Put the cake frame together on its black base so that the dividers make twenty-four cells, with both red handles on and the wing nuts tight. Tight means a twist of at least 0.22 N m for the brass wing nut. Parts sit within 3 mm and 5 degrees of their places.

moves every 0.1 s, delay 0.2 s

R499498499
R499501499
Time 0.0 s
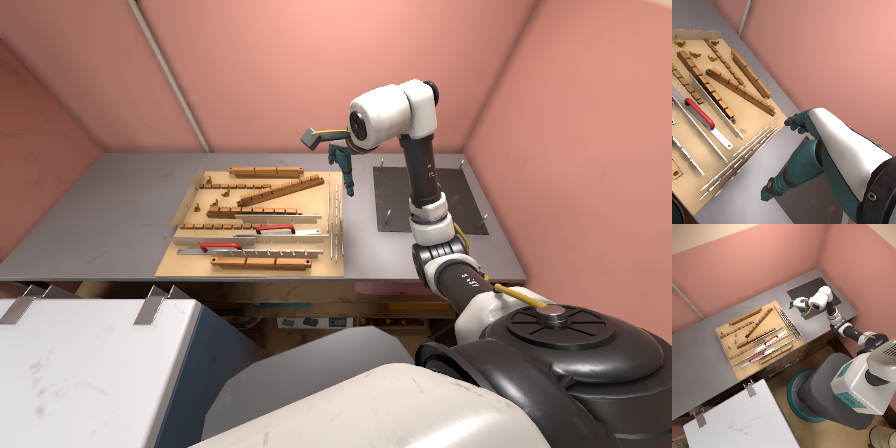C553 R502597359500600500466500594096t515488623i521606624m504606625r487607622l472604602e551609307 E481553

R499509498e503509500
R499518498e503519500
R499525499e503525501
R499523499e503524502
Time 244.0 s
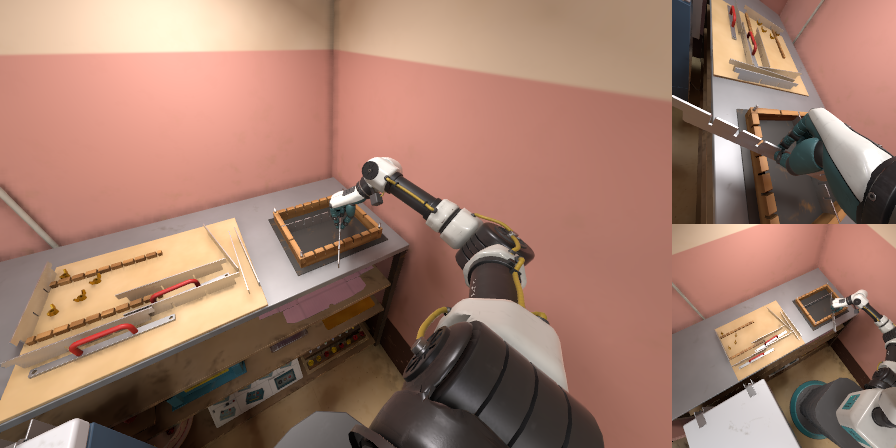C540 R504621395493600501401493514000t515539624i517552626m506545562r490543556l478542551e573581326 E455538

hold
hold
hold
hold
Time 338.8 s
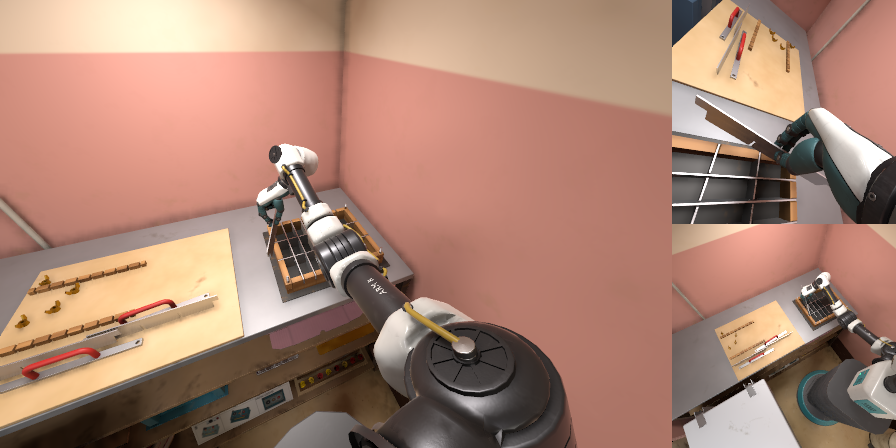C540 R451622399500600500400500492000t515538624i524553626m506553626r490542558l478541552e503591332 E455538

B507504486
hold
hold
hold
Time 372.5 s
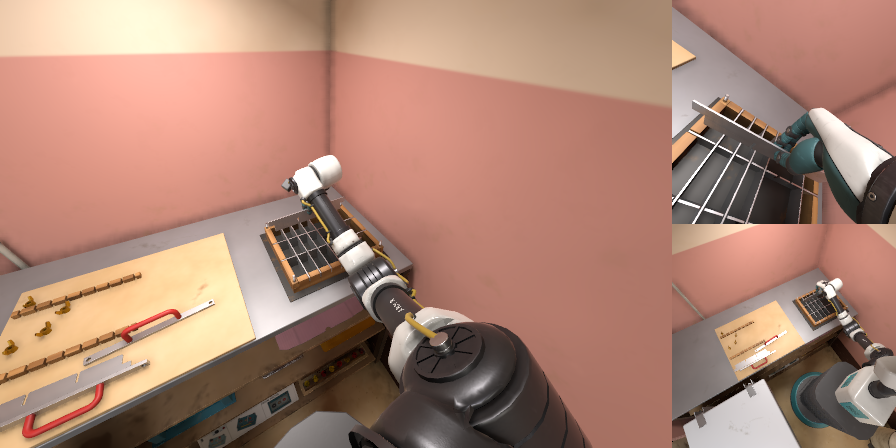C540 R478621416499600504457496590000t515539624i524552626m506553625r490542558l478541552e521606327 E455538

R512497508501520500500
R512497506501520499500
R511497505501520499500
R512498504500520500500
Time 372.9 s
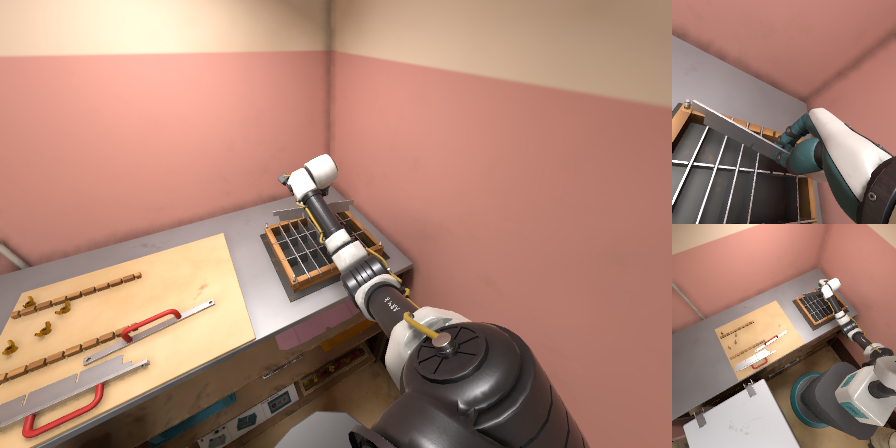C540 R482621421500600505484495599000t515539624i524552626m506553625r490542558l478541552e517605327 E455538

R512498503500519500500
R513497502501519499500
R512498500501520499500
R512497498500520500500
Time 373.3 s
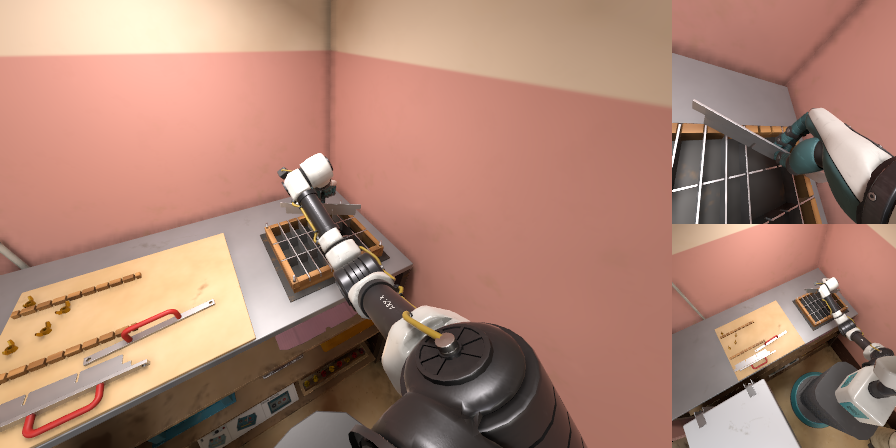C540 R487621423501600505512495599000t515539624i524552626m506553625r490542558l478541552e514604327 E455538

R512497497500520500500
R512498496500520499500
R512498494501520499500
R511498493501520499500
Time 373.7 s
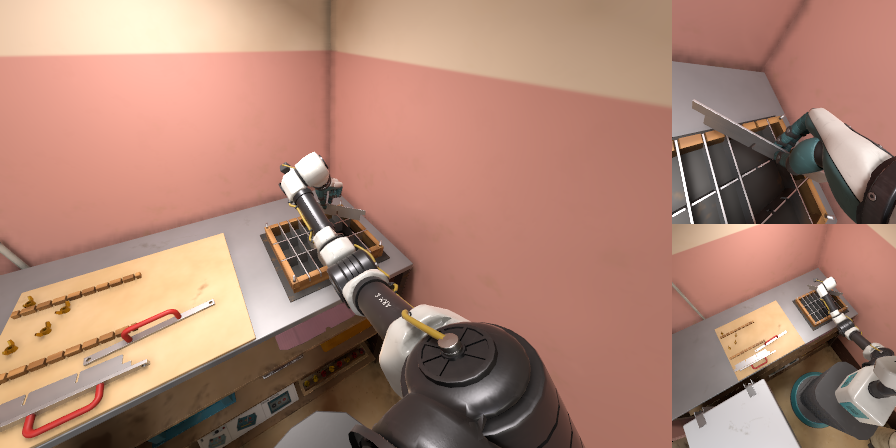C540 R493621423503600504539495592000t515539624i524552626m506553625r490542558l478541552e510602328 E455538

R511498491500520499500
R510497490500520500500
R509497489500520500500
R508499489500520500500
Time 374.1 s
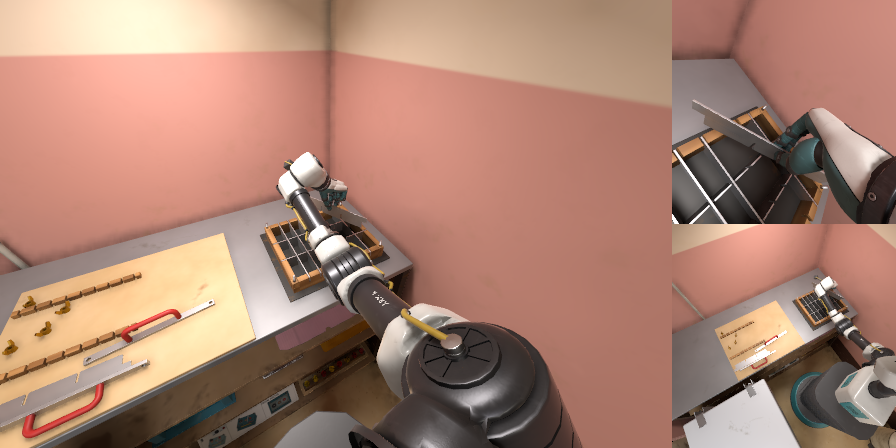C540 R497621421505600504564494577000t515539624i524552626m506553625r490542558l478541552e507600328 E455538

R507503488500519499500
R506509488500517499500
R504517491500511499500
R502522496500505500500
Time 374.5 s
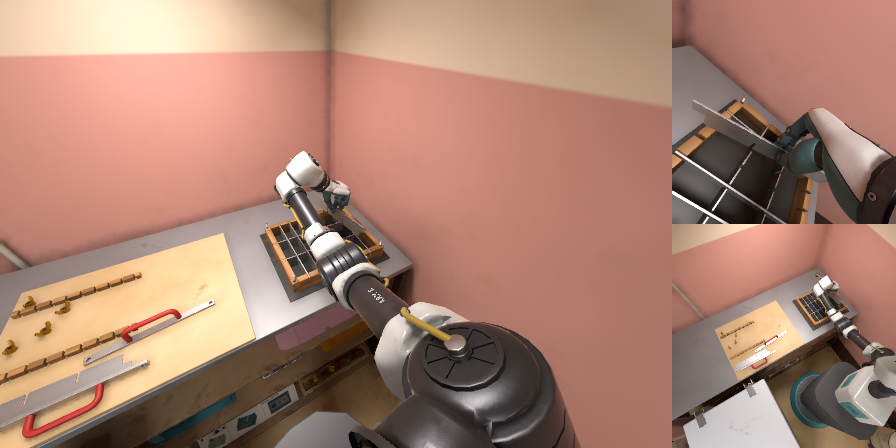C540 R501622417506600503583494556000t515539624i524552626m506553625r490542558l478541552e504598329 E455538

R501516498
hold
Rt500509497i498495498m500497499
hold
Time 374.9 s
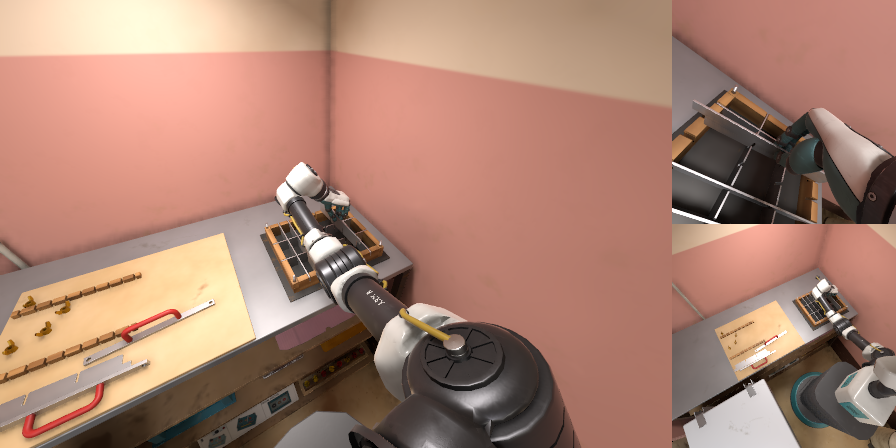C540 R502630416507600502588493547000t515539624i524552626m506553625r490542558l478541552e504599328 E455538

hold
hold
hold
hold
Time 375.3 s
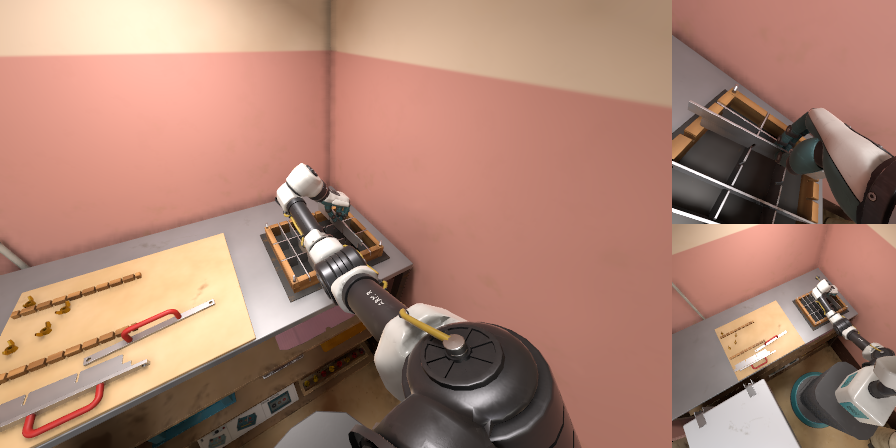C540 R502630416506600502588493548000t515539624i523552626m506554626r490542558l478541552e504599328 E455538

R503500498501503499500
R506503498501505497500
R507505498501506497500
R506504498501505497500
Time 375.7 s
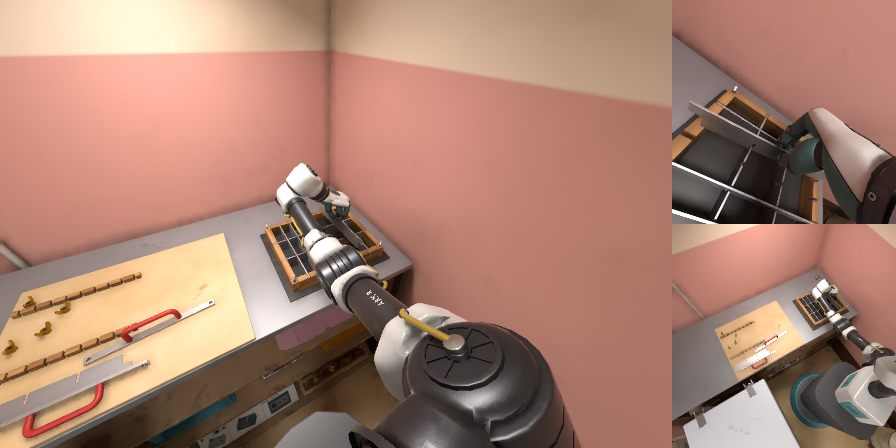C540 R502631416507600502588493546000t515539624i523552626m506554626r490542558l478541552e504599328 E455538

R504502498
hold
hold
Rt502509497m500496497
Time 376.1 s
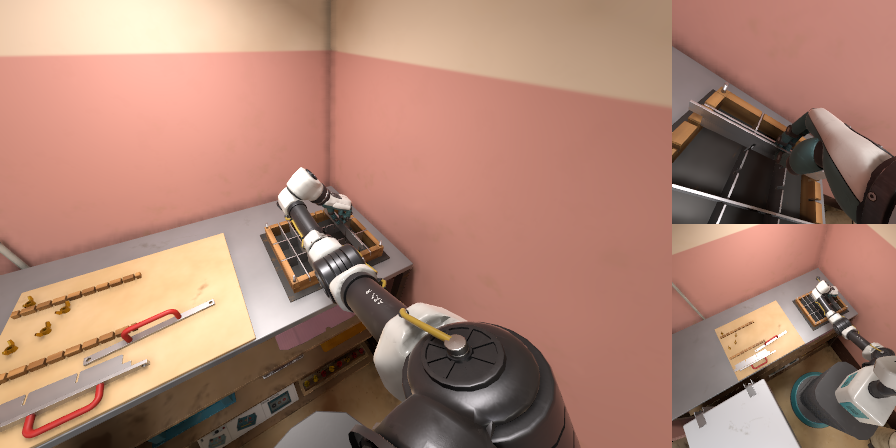C540 R505633416511599502591489540000t515539624i523552626m506554626r490542558l478541552e503598328 E455538

hold
hold
hold
hold
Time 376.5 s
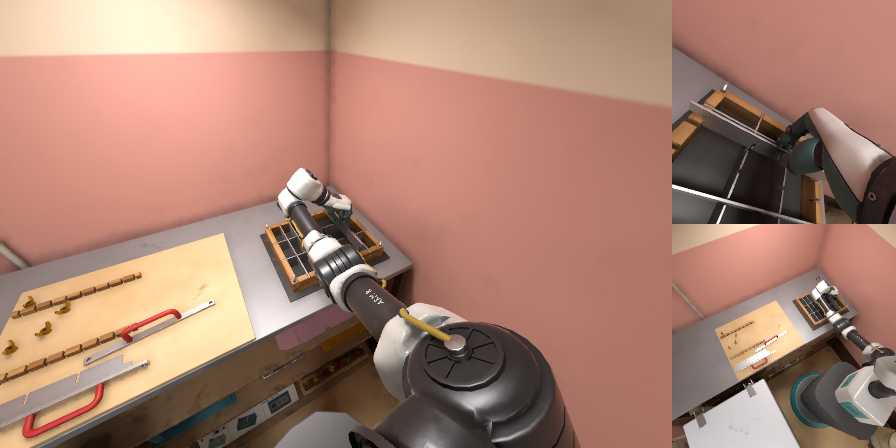C540 R505633416511599503591489540000t515539624i523552626m507553625r490542558l478541552e503598328 E455538

hold
R501499498501499502500
R501501498502498503500
R502502498502498503500
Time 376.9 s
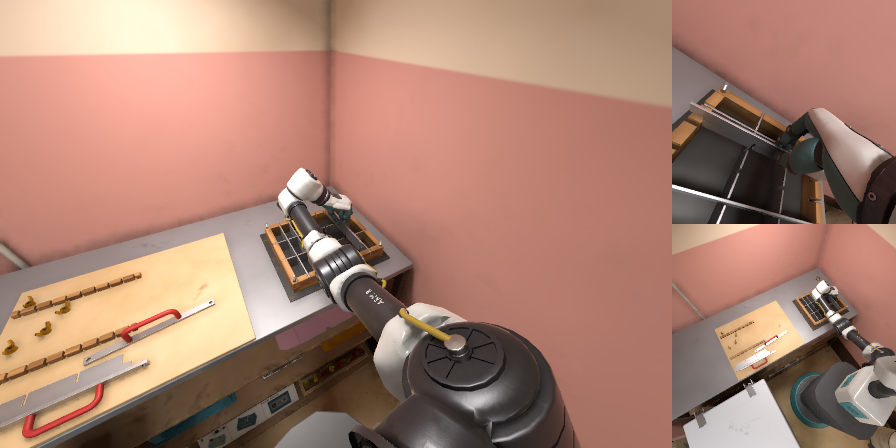C540 R505633416511599503591489540000t515539624i524552626m507554625r490542558l478541552e503598328 E455538

R501502498
R500504498
R500506498
R500505498
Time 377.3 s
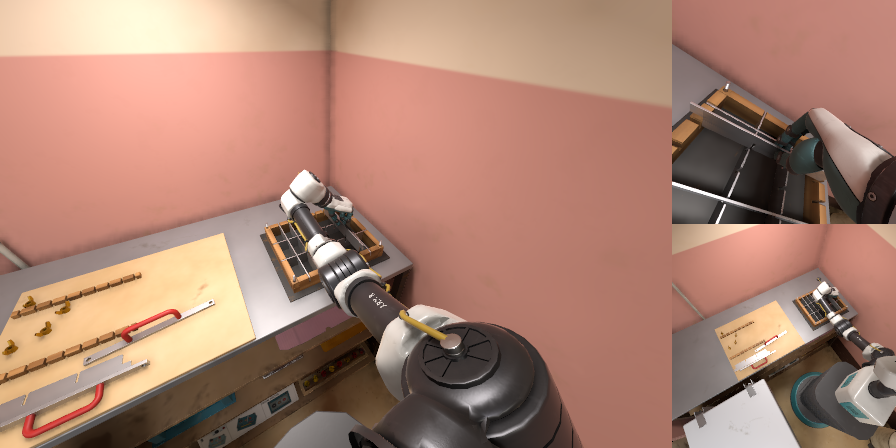C540 R505635416507600505590491542000t515539624i524552626m507554625r490542558l478541552e506601327 E455538

hold
hold
hold
hold
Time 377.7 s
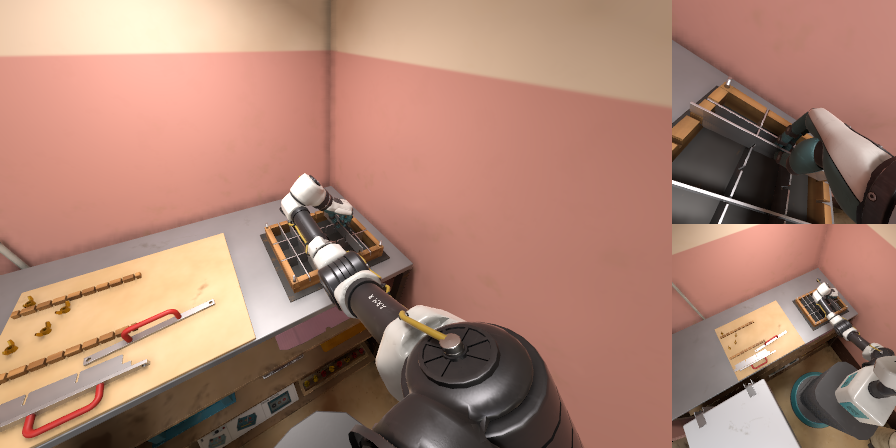C540 R505637415507600505590491542000t515539624i524552626m507554625r490542558l478541552e506602327 E455538

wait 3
R500500498
R500503498501500499500
R500505498
R500505498
R500504498
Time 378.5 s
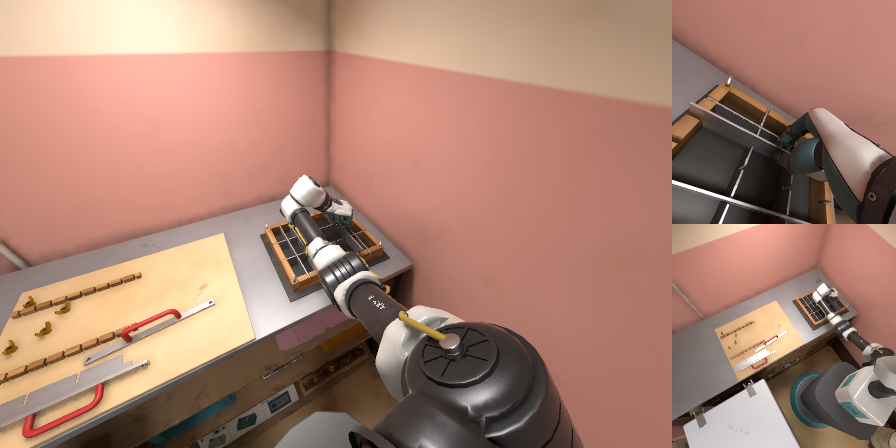C540 R505639415508600505590490542000t515539624i524552626m507554625r490542558l478541552e506602326 E455538

R500504498
R500505498
R500507498
R500509498
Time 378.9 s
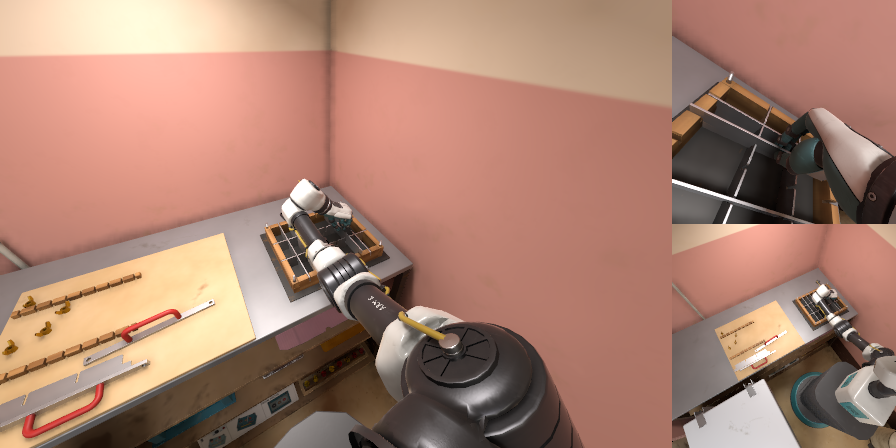C540 R505641416508600505590490542000t515539624i524552626m507554625r490542558l478541552e506603326 E455538

R501508498
R500504498
R500500498
hold
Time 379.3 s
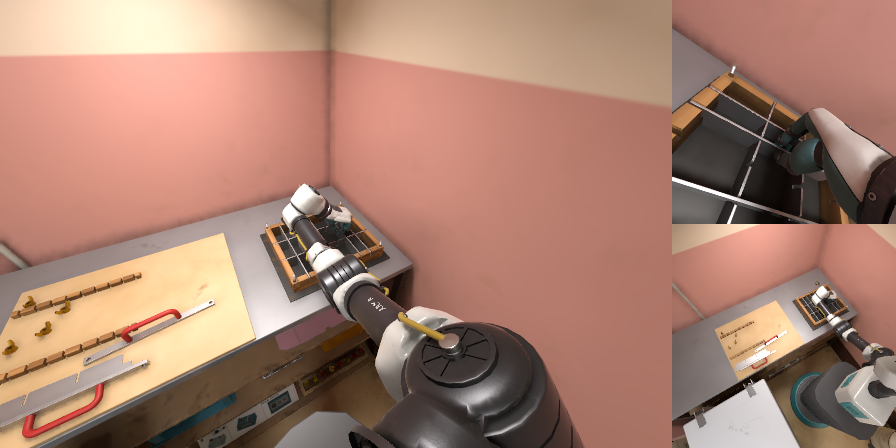C540 R505645415508600505590490542000t515539624i523552626m507554625r490542558l478541552e505603325 E455538

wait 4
Rt501504499i500498500m500498500
Rt500499500i500499500m500499500
Rt500498500i500502500m500502500
Rt500496500i500504500m500504499
Rt500494500i501510500m500507500r500500502l500500502
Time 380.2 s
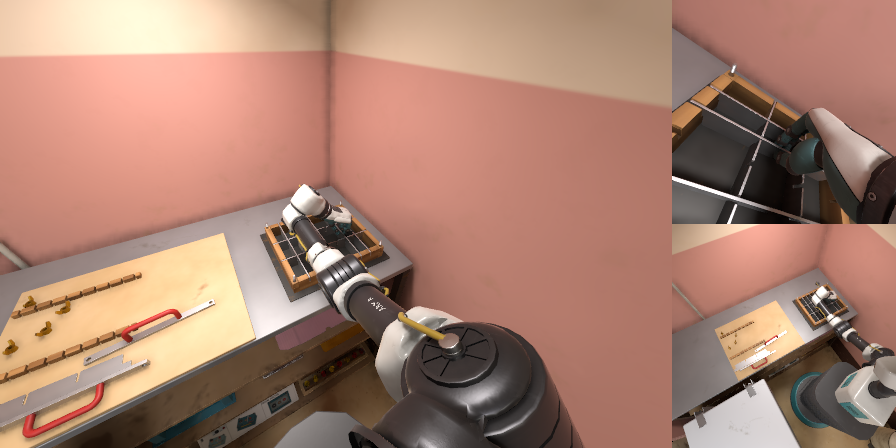C540 R505645416508600505590490542000t515538624i524553626m507554625r490542558l478541552e505603326 E455538

Rt500494499i501512498r500500503l500499504
Rt500498500i500510499r500500504
Ri500502499m499501500r500498505l501498503
R500495499l501499503
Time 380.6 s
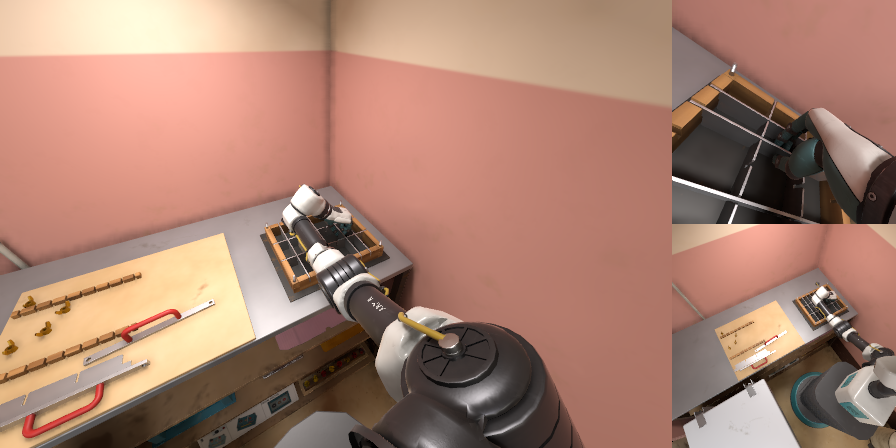C540 R505646415508600505590490542013t515532624i524559626m507560625r490542559l478541554e505603325 E455538

R500489499t500501500r500499503l501499503
R501481499r500500502l500500502
R501474498
R500468498
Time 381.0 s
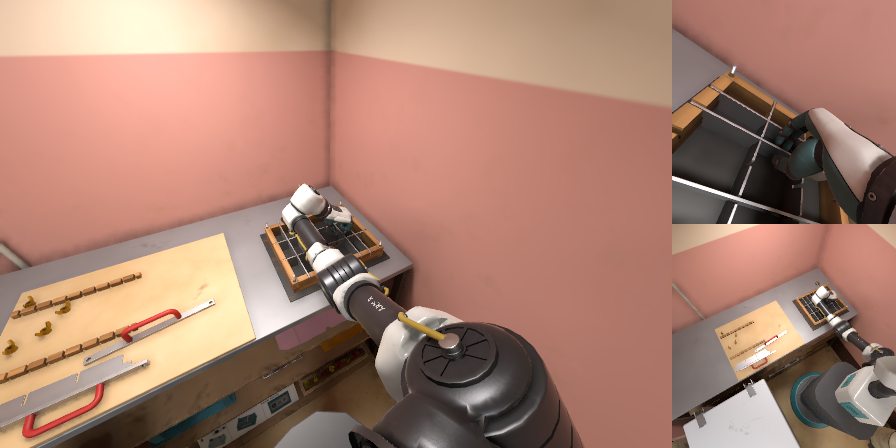C540 R505644416508600505590490542014t515532624i524562625m506561625r490540565l479539558e505603326 E455538

R500462498
R500467499
R500481499
hold
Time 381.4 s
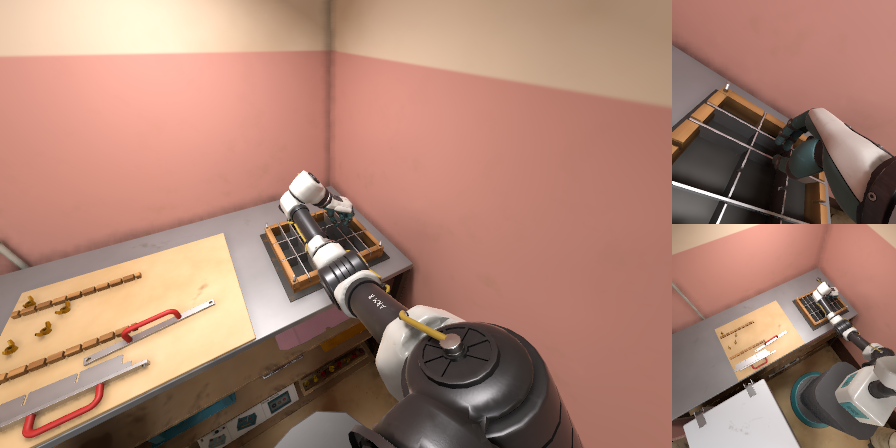C540 R505633415508600505590490542014t515533624i524561625m506561625r490540566l478539559e506601327 E455538

hold
hold
R500498498
hold
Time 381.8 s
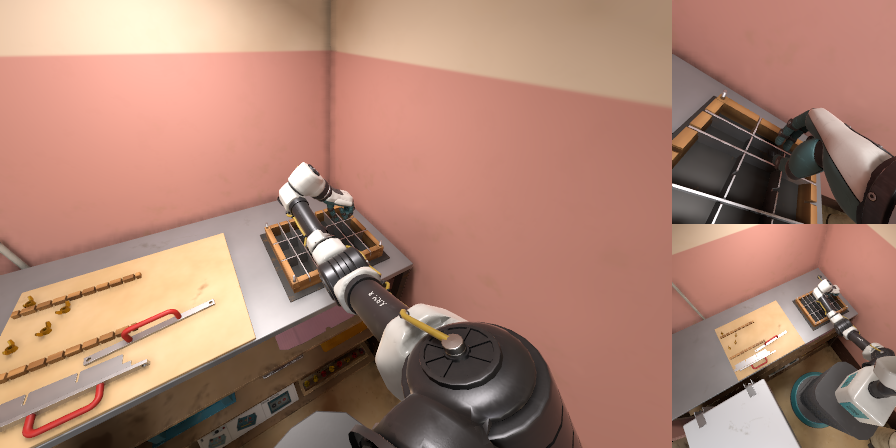C540 R505628416508600505590490542014t515533624i524561625m506561625r490540566l478539559e506600328 E455538

hold
B499500505
B498501514
B496501524
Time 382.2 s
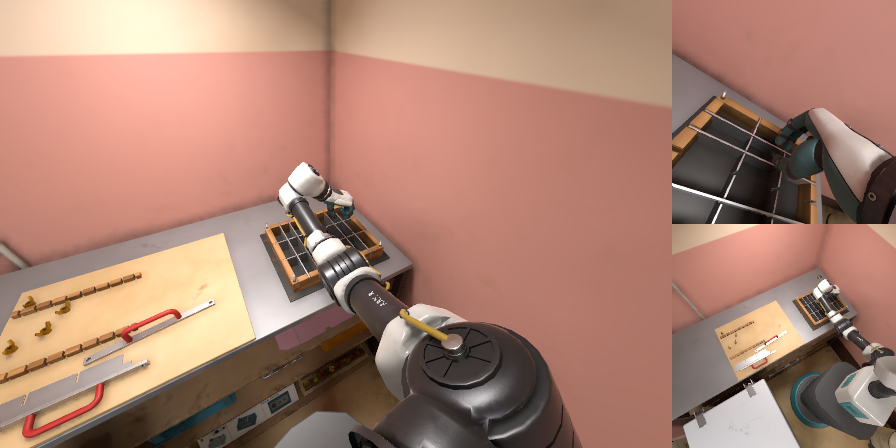C540 R505628416508600505590490542014t515533624i524561625m506561625r490540566l478539559e506600328 E455538

B495501534
B493501542
B492502551
B491502558
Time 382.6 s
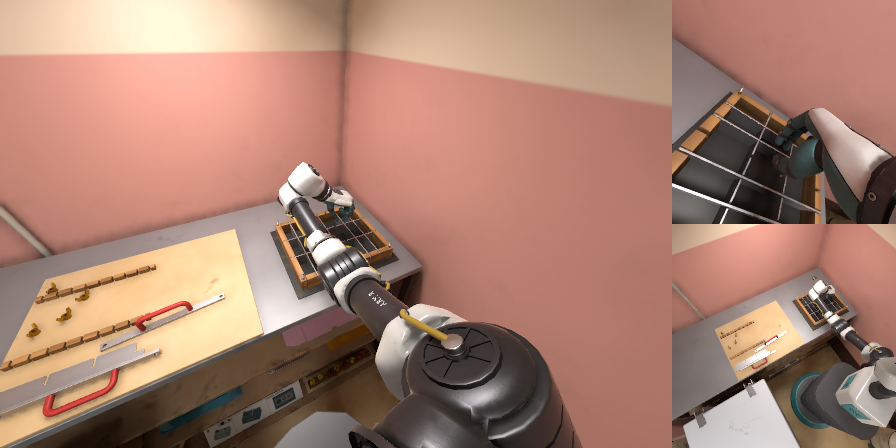C540 R505628415508600505590490542014t515533624i524561625m506561625r490540566l478539559e506600328 E455538

B490502564
B489502570
B488502575
B487502579
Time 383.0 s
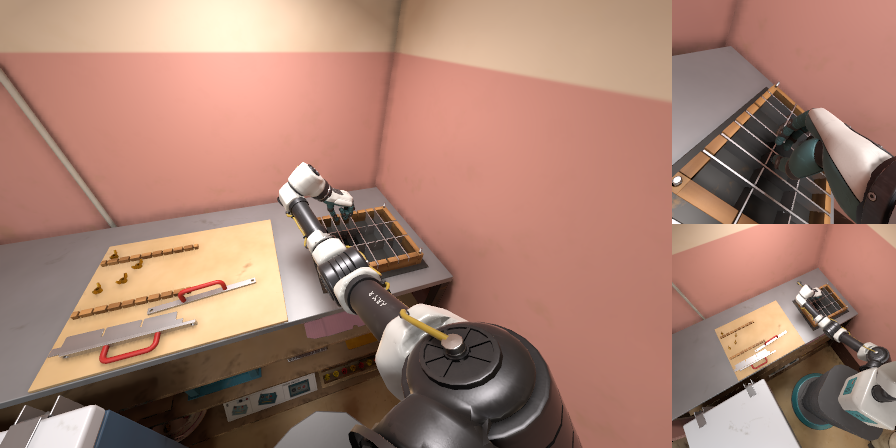C540 R505628415508600505590490542014t515533624i524561625m506561625r490540566l478539559e506600328 E455538

B487502582
B487502582
B487502582
B487502581
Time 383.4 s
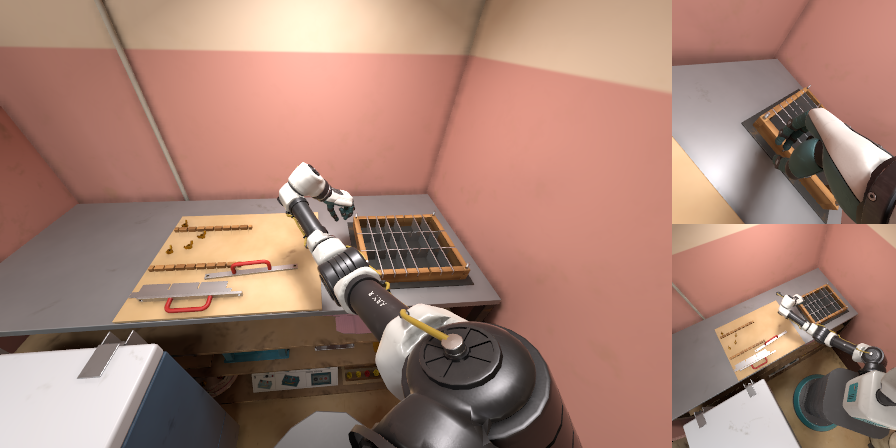C540 R505628415508600505590490542014t515533624i524561625m506561625r490540566l478539559e506600328 E455538

B487502581
B487502577
B488502573
B489502567
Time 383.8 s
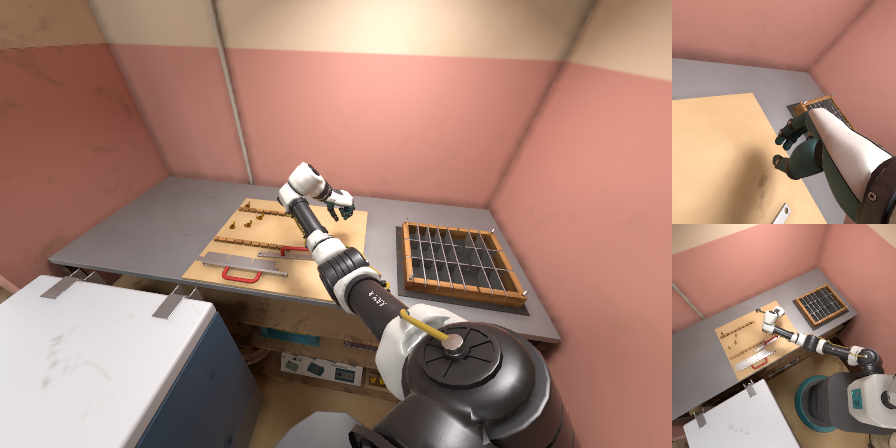C540 R505628416508600505590490542014t515533624i524561625m506561625r490540566l478539559e506600328 E455538

B491502561
B492501555
B493501546
B494501538
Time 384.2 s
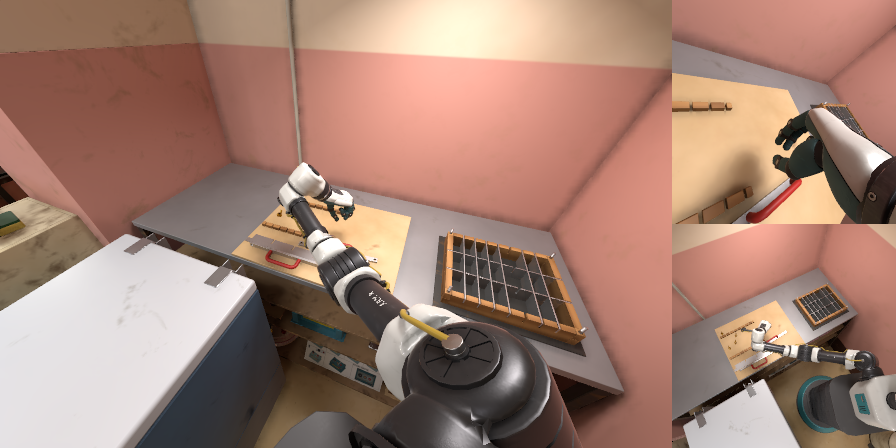C540 R505628416508600505590490542014t515533624i524561625m506561625r490540566l478539559e504600328 E455538

B495501528
B497501519
B498501509
hold
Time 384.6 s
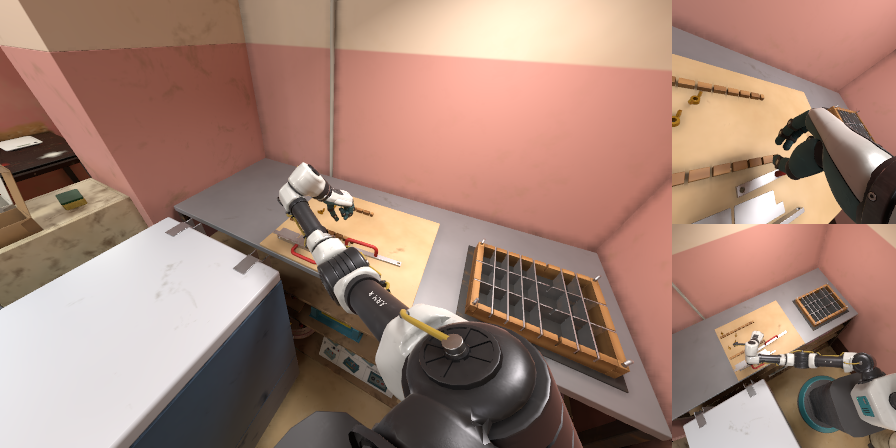C540 R505628416508600505590490542014t515533624i524561625m506561625r490540566l478539559e506600328 E455538

hold
R492498492499493501500t500497500i500502500m500503500
R484498486499486502500i500503500
R479498481498482502500
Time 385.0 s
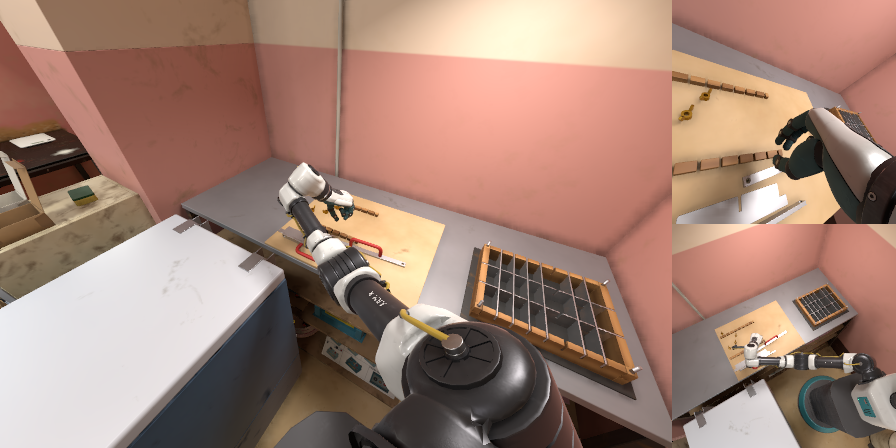C540 R505628416508600505590490542014t515533624i524561625m506561625r490540566l478539559e506600328 E455538

R479497481498482502500m500501500
R479498482498482502500
R480498483498482502500
R480499484498482502500
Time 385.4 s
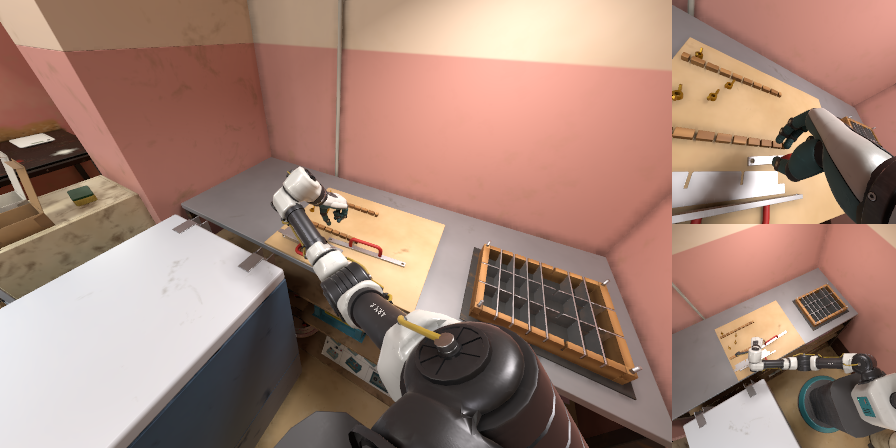C540 R497628409505600504579494561020t515530624i524564625m506564625r490540566l478539559e508608323 E455538

R480501484497482502500
R481510485497484502500
R485518488498488501500
R492526492499493501500
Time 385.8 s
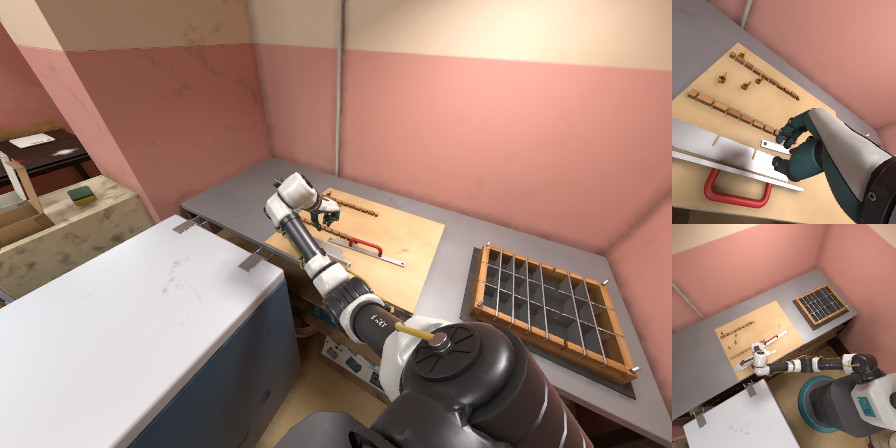C540 R489629403501600502561498579020t515530624i524564625m506564625r490540566l478539559e509614318 E455538

R497527496
R500518498
hold
R500498499
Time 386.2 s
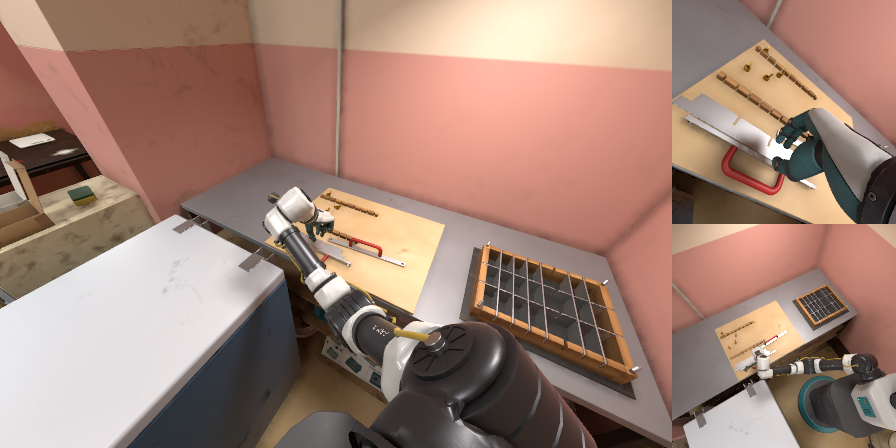C540 R485639400500600500551500586020t515530624i524564625m506564625r490540566l478539559e511618313 E455538

hold
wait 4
R498503499
R496508498500499500500
R494511497
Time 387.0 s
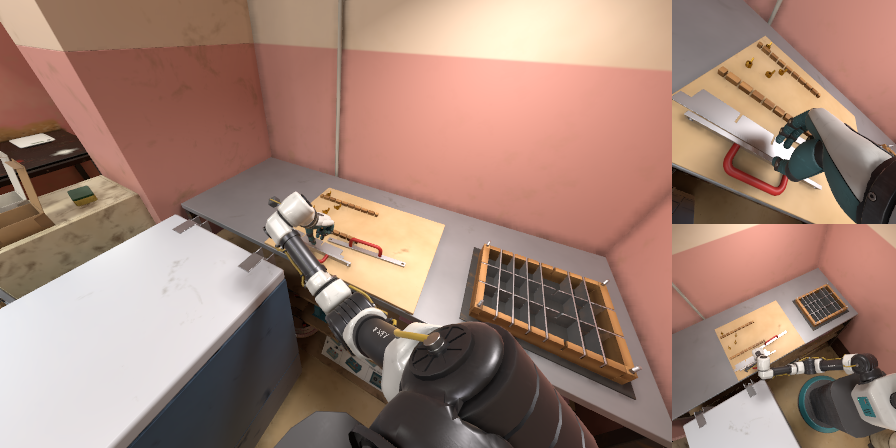C540 R485641400500600500551500586020t515530624i524564625m506564625r490540566l478539559e511619312 E455538

R495510497501499500500
R496505498501499500500
R499502498
R500501499
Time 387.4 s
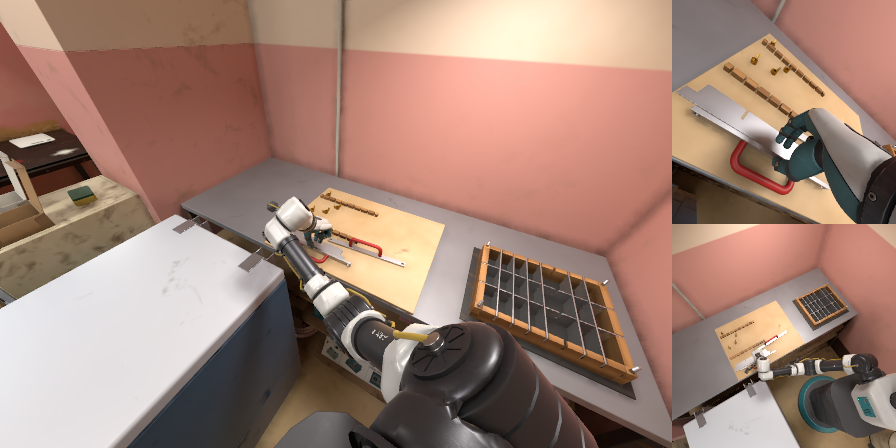C540 R483645400500600500550500586020t515530624i524564625m506564625r490540566l478539559e510620311 E455538

R500504498
R500505498
R500505498
R500504499
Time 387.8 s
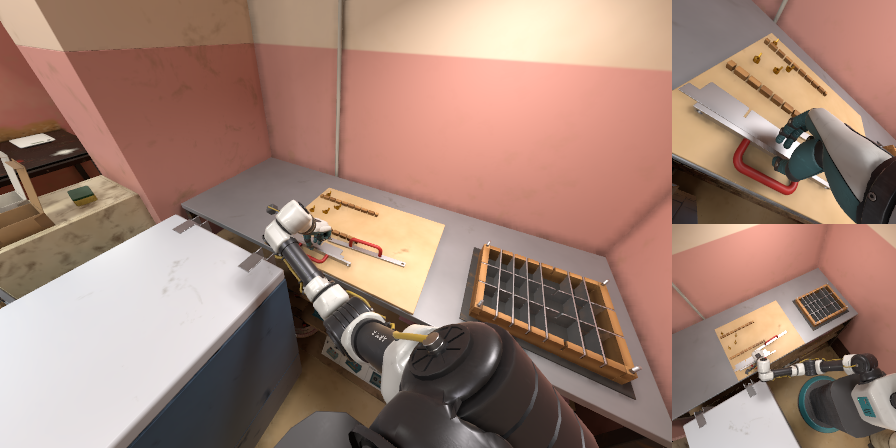C540 R483647400500600500550500587020t515530624i524564625m506564625r490540566l478539559e510620310 E455538

R500504499
R500504499
R500504499
R500502499
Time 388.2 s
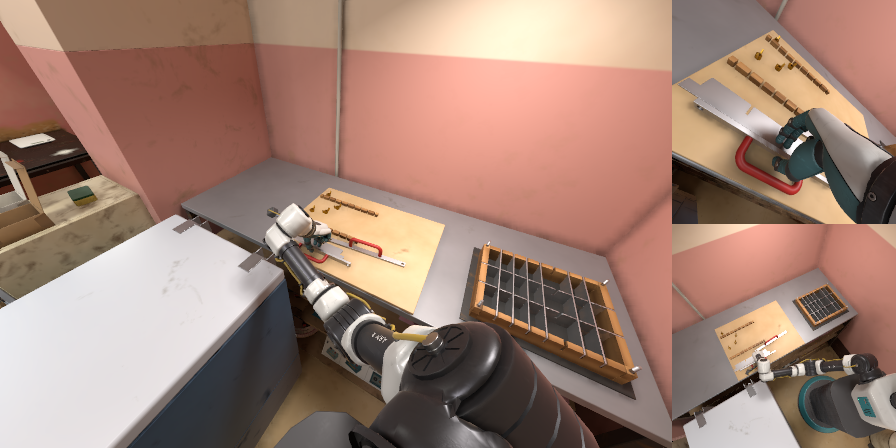C540 R483650400500600500550500587020t515530624i524564625m506564625r490540566l478539559e510621310 E455538

hold
hold
Rt500505500i500497501m500496501
hold
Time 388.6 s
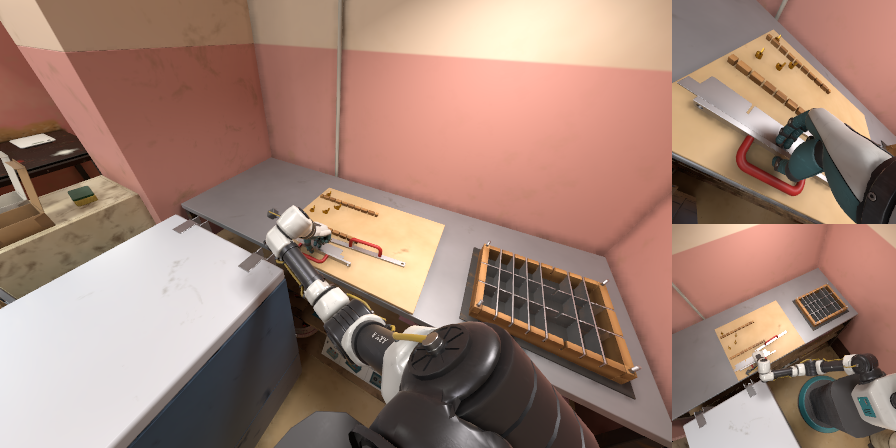C540 R483651400500600501550499587019t515530624i524564625m506564625r490540566l478539559e510621310 E455538

Rt500505500i500496500m500495500
Rt500501500i500494500m500494500
Rt500499500i500493500m500495500
Ri500493500m500495500
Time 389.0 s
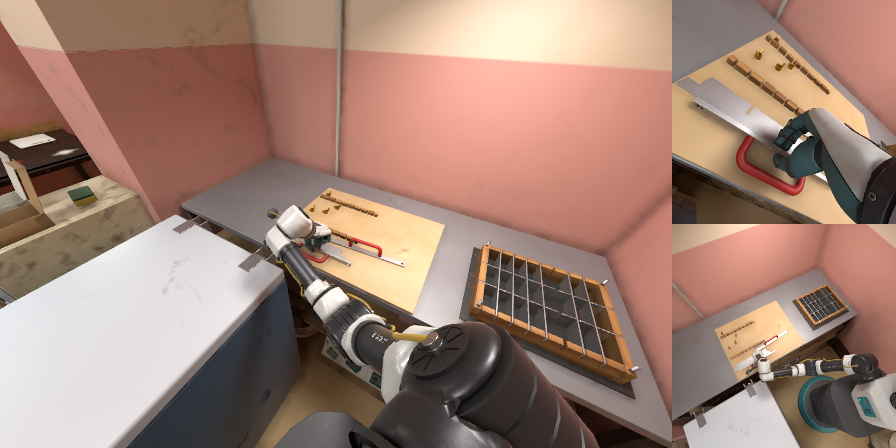C540 R483650400500600501550499587011t515534625i524561626m506559625r490540566l478539559e510621310 E455538

Ri499492499m500494500
Rt500506498i499496498m500498498
Rt501515495i498495497m500495496r500500498l500500498
Rt502523492i498493496m499493495r500500497l501500497
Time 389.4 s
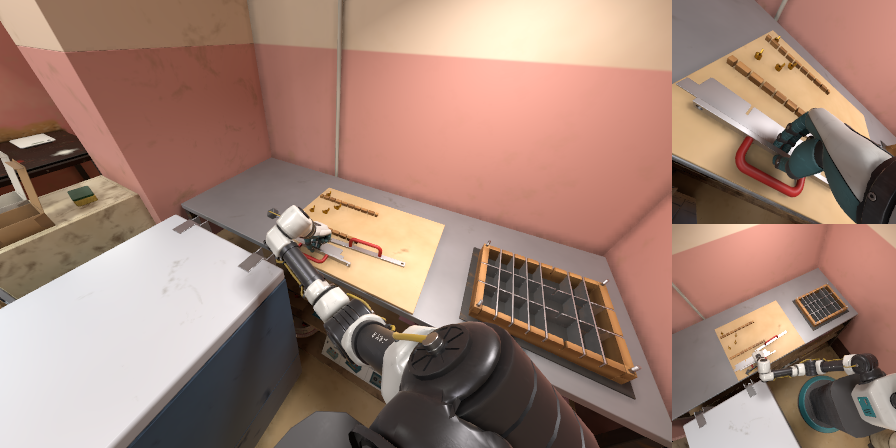C540 R483650400500600501550499587007t515532625i524554626m506553626r490540566l478539559e510621310 E455538

Ri498491496m499491495
Rt502519493r500500497l501501498
Rr500500497l501500498
Rl500500498
Rr500500497l500500498
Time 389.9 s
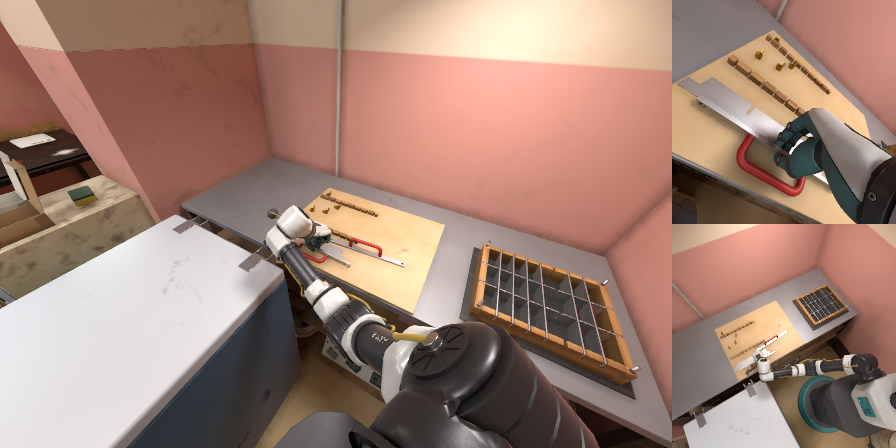C540 R483651400500600501550499587003t515536624i524554625m506554625r490540562l479540556e510621310 E455538

hold
R500499497r500501497l500501498
R500495497
R500492498
R500488499r499501499l500501499
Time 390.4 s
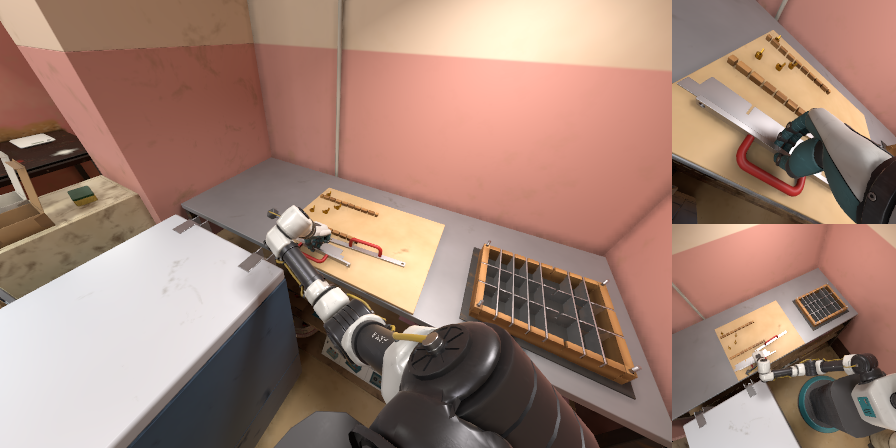C540 R483651400500600501550499587003t515536624i524554625m506554625r490541558l479540553e510621310 E455538

R500487499
R500486499
R500487498r500501499
R500488499
